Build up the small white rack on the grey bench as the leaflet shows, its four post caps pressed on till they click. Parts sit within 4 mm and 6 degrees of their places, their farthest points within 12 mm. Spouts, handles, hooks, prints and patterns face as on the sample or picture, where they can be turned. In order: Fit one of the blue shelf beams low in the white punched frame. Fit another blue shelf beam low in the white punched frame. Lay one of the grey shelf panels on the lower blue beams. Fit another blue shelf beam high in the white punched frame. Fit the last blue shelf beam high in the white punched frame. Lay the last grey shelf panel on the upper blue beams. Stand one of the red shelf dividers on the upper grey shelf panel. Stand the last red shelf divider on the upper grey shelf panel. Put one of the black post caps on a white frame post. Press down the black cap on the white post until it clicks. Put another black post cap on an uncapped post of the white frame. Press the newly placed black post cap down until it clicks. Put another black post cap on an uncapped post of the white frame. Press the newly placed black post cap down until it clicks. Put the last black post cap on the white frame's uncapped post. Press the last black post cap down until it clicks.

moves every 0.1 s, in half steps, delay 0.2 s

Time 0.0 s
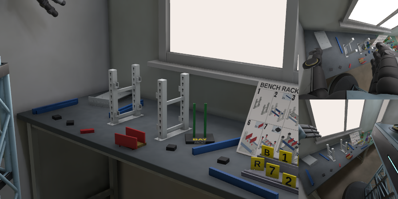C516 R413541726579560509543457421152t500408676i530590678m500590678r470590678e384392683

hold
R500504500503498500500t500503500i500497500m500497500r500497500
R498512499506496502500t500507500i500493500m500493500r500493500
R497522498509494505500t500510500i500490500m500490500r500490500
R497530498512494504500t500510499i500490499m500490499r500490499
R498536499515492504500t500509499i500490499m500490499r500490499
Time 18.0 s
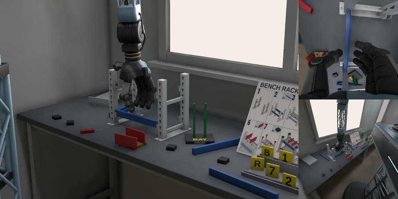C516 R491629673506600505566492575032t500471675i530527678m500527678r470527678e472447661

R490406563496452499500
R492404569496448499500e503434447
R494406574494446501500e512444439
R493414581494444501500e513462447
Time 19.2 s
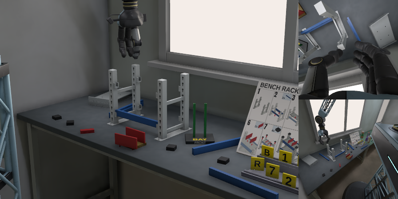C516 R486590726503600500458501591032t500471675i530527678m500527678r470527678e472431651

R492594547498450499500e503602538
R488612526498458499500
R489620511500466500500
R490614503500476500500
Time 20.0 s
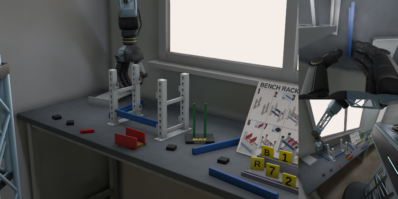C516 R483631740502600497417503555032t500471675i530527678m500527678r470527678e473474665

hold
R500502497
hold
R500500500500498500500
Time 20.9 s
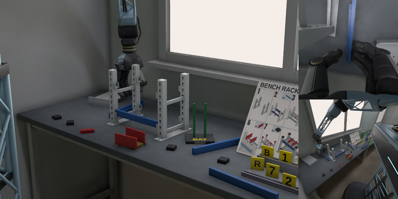C516 R483637740502600498416503555032t500471675i530527678m500527678r470527678e472480666

R496542499502502501500
R497538500
R498534499
R499532502t500501500i500499500m500499500r500499500
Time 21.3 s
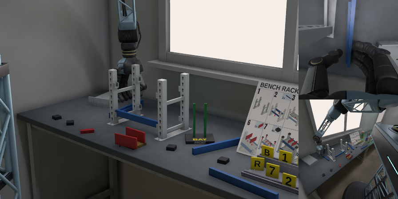C516 R482643740502600498417503555032t500471675i530527678m500527678r470527678e471485667

R499530502t500504500i500496500m500496500r500496500
R500524500
R500514497t500504500i500496500m500496500r500496500
Rt500504500i500496500m500496500r500496500
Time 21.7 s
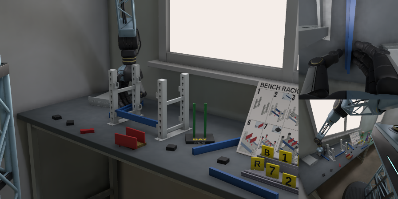C516 R482650740502600498417502556030t500472675i530525678m500525678r470526678e469492668

R501504498t500504500r500496500
Rt500504500i500496500m500496500r500496500
Rt500504500m500496500r500496500
Rt500504500i500496500r500496500
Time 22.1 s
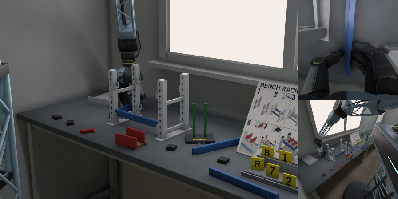C516 R482651740501600499417502555021t500477675i530522678m500521678r470522678e469493668

Rt500499500i500496500m500501500r500499500
R501502498t500501500i500501500m500501500
R501492498t500509497i500497499m500496499r500496499e504494495
R501480498t500519492i500492497m500490497r500491497
R501470498t500524489i500487496m500487496r500487496
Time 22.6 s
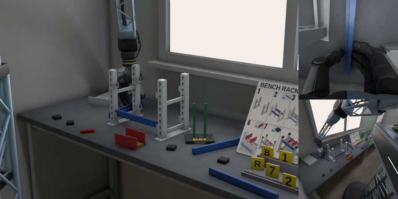C516 R482651740502600499417502555019t500478676i530519678m500520678r470520678e469493668

R500470500i500487495r500488495
R500482500i500487495m500487495r500487495
R502492501
Rr500488496
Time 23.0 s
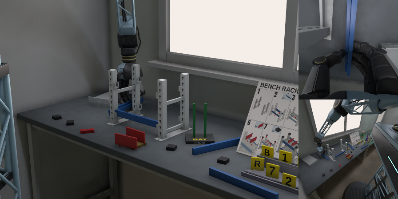C516 R482646740502600499417502555014t500481675i530519678m500519678r470519678e471488667

hold
R498496499
R500480500
R500460500
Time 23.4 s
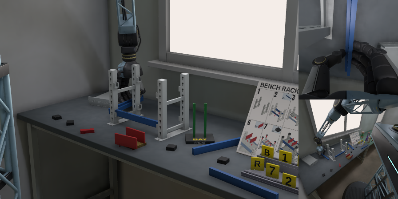C516 R482645740502600498417503555014t500481675i530519678m500518678r470518678e471488667

R504432498500506500500
R508410496500510500500
R513392493500518500500e517410475
R518382486499526502500e518408466
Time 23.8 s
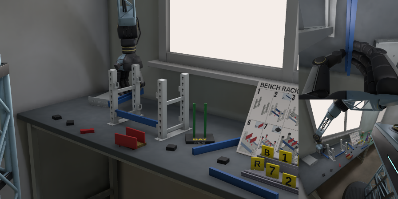C516 R483635740502600499418503558014t500481675i530519678m500518678r470518678e472480666

R523378483499532502500e511400466
R526380477502538501500e508400463
R528390466502546501500e504398455
R532402452502554501500e504408452
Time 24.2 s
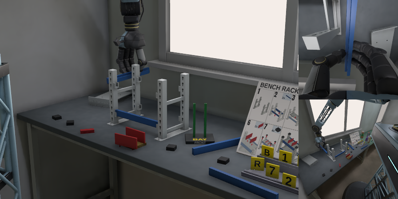C516 R487610736502600499432502573014t500481675i530519678m500518678r470518678e475459660

R535428438502558501500e503420450
R535454426502558501500e504436452
R533482414502556501500e504450455
R534500410504556501500e506464459
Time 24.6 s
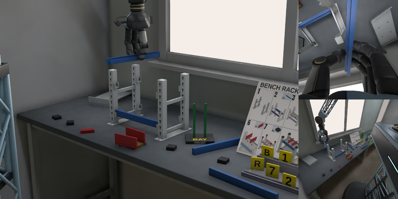C516 R494592725502600500466500594014t500481675i530519678m500518678r470518678e475438651

R531516410504558501500e508478466
R530526415502558501500
R528538421502556501500
R529544426502556501500
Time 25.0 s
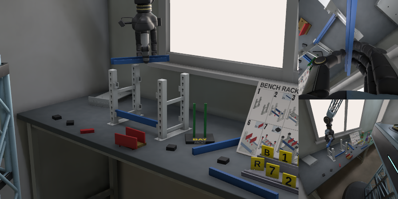C516 R501593706503600502509497600014t500481675i530519678m500518678r470518678e476429642

R528550431502556501500
R526556437502552501500
R521564450503542500500
R517570465503528500500
